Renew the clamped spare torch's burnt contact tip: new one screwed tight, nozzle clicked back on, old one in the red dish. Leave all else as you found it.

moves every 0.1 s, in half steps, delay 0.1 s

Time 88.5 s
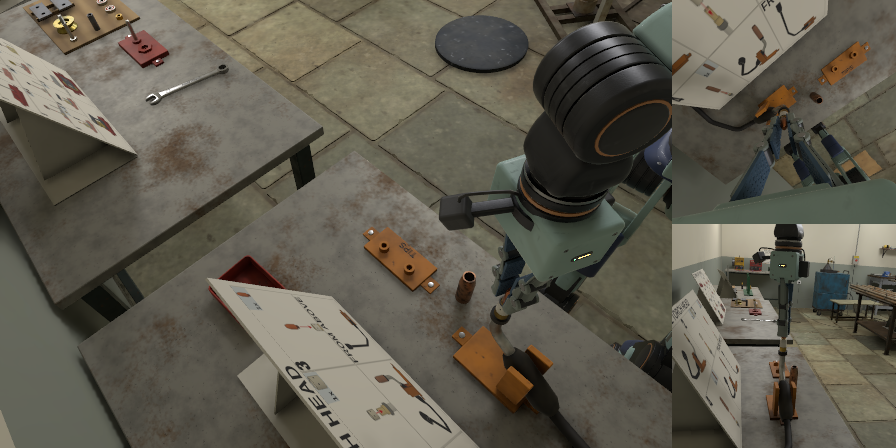C555 R539617307500600500469500595025e622529327

hold
R498496499
R498478499499498502500
R500458500497496503500
R502450507496494505500
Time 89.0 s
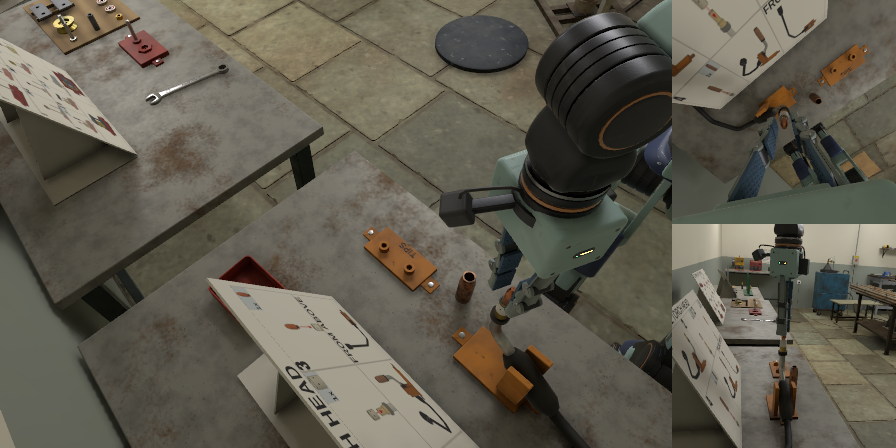C555 R539611307498600499467501595025e623527328

R503456518496492505523
R504476537491486510500
R508498554487480515500
R511514565487478517500
R511524565484476518500
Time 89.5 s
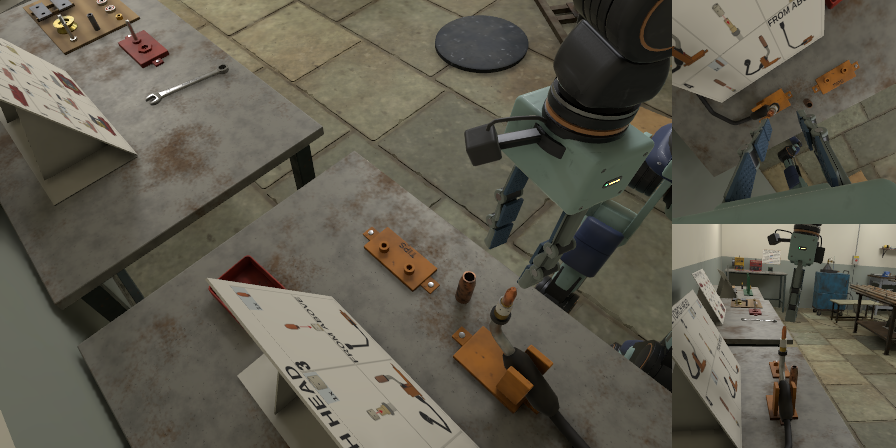C555 R541609320487598488452505587048e632518342

R511536563484476518500
R510544559486476519500
R507554548484474520500
R505558541484474520500
R506562539484476518500
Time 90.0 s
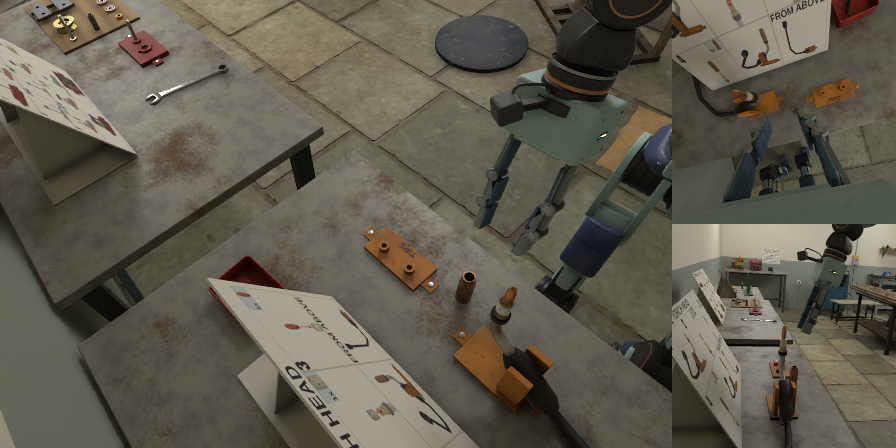C555 R543621333475592470433506574048e636513357

R507564535484476518500
R505566535484474520500
R505564535486474521500
R504552530487480517500e442520500
R502538521490484514500
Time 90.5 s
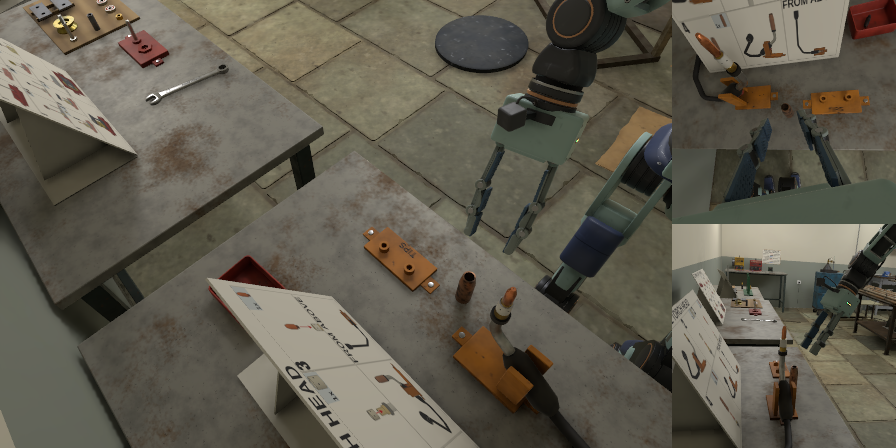C555 R545639343468581451417502556048e623516360

R501522511495490509500
hold
hold
R500500500
hold
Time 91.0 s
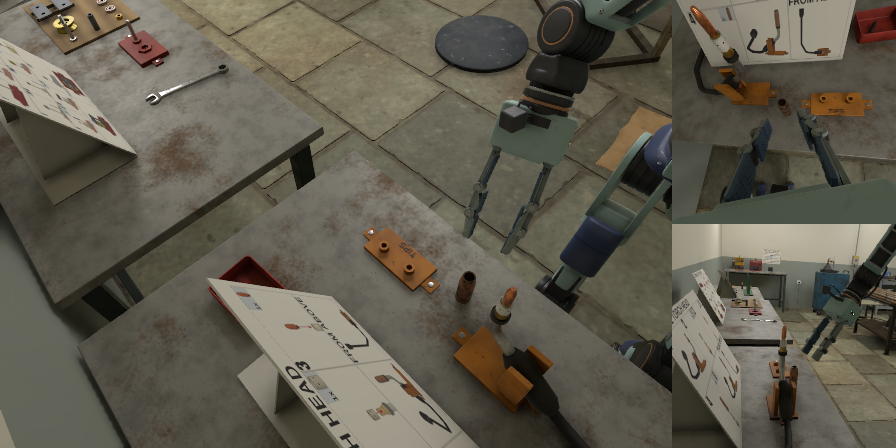C555 R545641344468580450416500554048e619518360

hold
hold
R493520488
R484542475
R475558464
R474564459
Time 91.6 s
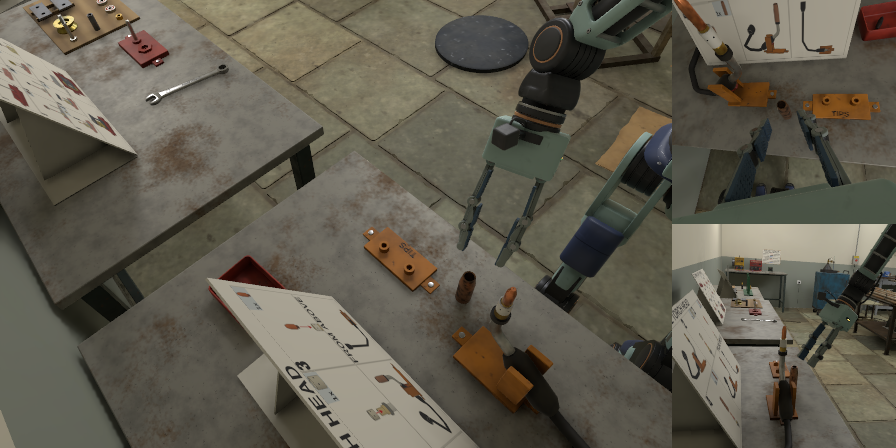C555 R542649339468580450415500553048e612522356

R479558465
R483546472
R485534479
R488526482
R495514488
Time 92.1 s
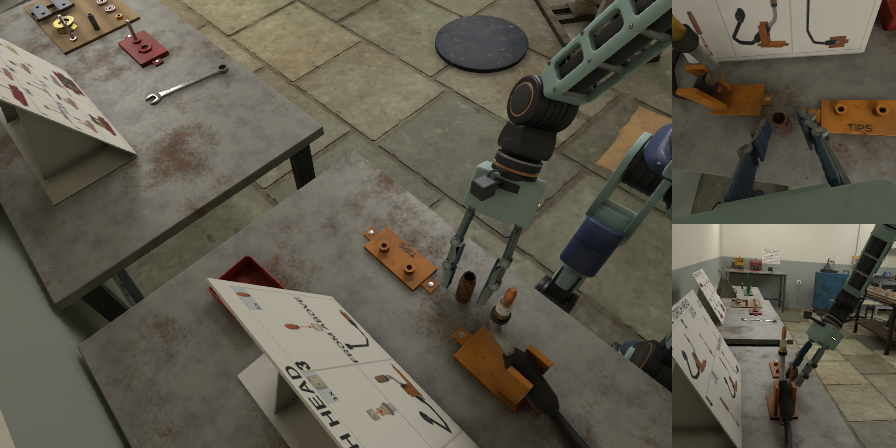C555 R537662331468580450415500553048e601531350

R499504498
hold
R499500502500500500460
R500500500500500500460
R500500500500500500460
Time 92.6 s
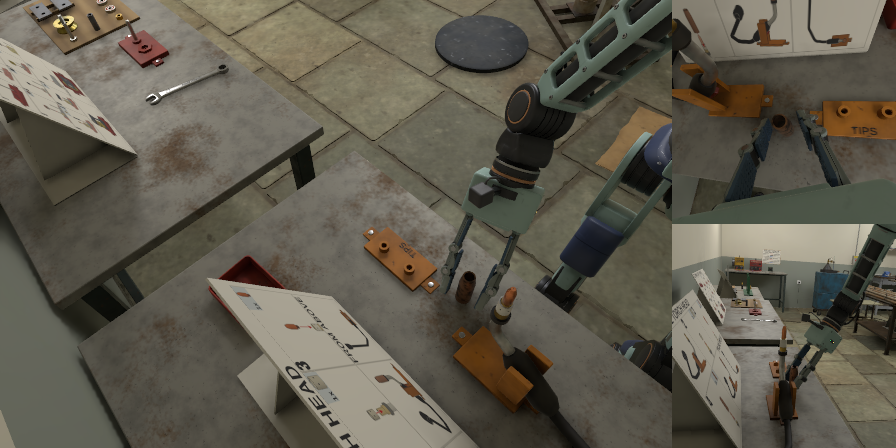C555 R537662331468580450415500553037e601531350

R500500500500500500464
hold
hold
hold
hold
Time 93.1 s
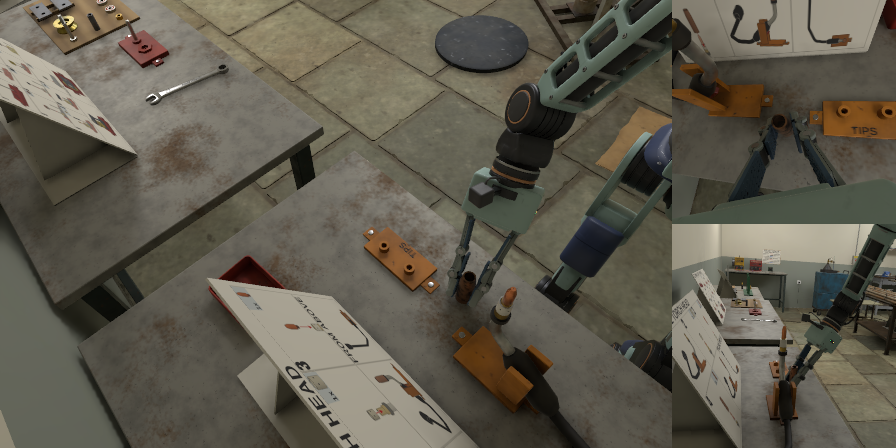C555 R537662331468580450415500553024e601531350

R500476500
R500452500
R501428498
R502414494
R501404490
